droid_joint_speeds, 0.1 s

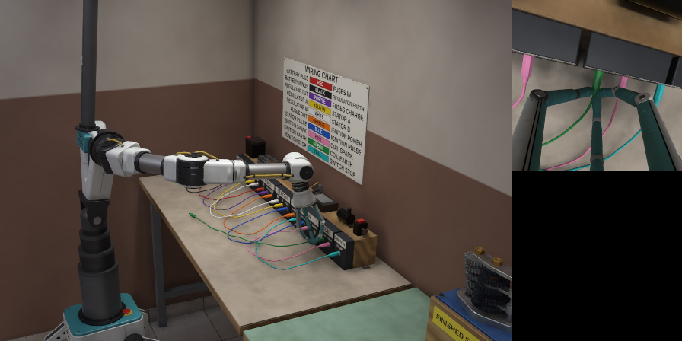R joints 114 70 -114 59 -86 73 -80, 627 -637 53, 21 -12 -97, -37 -93 4, 1, tips 0 -12 198, 4 2 199, -3 2 201. Torso joints 264. Base. Camera -430 -2183 997, 44 83 -34, 88 -47 0

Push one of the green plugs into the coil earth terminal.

[0.01, 0.00, 0.00, 0.01, -0.01, 0.00, 0.01, 0.96, 0.000, 0.020, -0.010, 0.000, 0.000, 0.000, 0.000, 0.000, 0.000, 0.000, 0.000, 0.000, 0.00]
